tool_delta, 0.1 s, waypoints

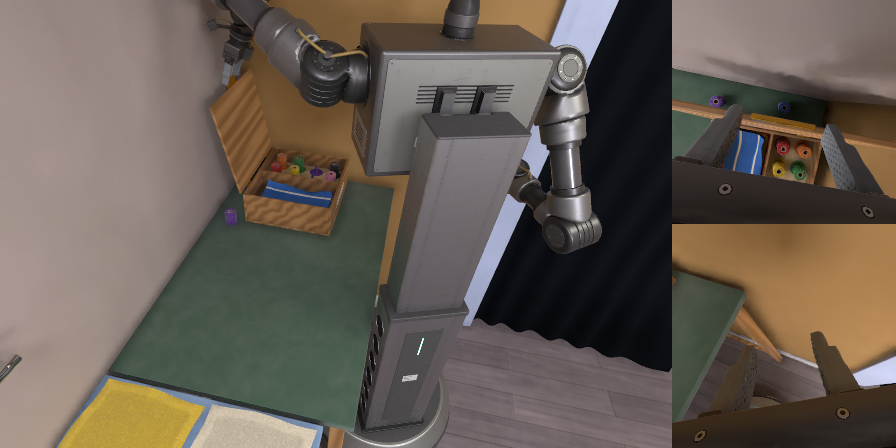R 452 781 1185, -24 72 66, 93 -2 36, 50. L -302 515 1285, -33 94 8, 22 0 98, 74. Base. Camera 969, 4 65 76, 100 -6 0

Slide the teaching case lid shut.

R500500500 L500500518500500500500 B500500500
